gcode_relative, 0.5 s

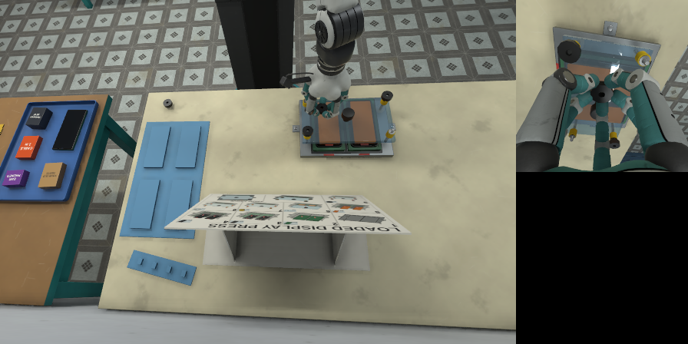R 479 207 115, 0 -1 -100, -70 72 -1, 24, tips 0 -20 147, 18 -6 146, 11 16 146, -12 17 147, -18 -6 147. Base. Camera 930 109 739, -39 -10 -92, -3 99 -10

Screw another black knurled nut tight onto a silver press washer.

G91 G1 X26.1 Y98.2 Z5.3 A0.2 B-0.4 C20.5 S8.8
